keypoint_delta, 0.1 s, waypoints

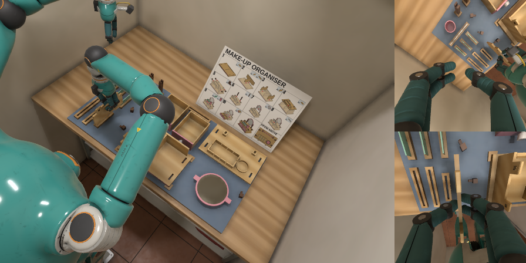R -192 873 633, 5 100 -3, 82 -6 -56, 0, tips 0 -10 144, 12 7 146, -12 7 146. L -195 694 810, -1 100 0, 8 0 -100, 16, tips 0 17 145, 12 -16 146, -12 -16 146. Base. Camera 1020, 15 84 53, 98 -17 0

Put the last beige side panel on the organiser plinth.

R582467449497499500504499495t500527483i500479488m500479488 L500500499500501504501501495t500500500i500500500m500501500 B500500500
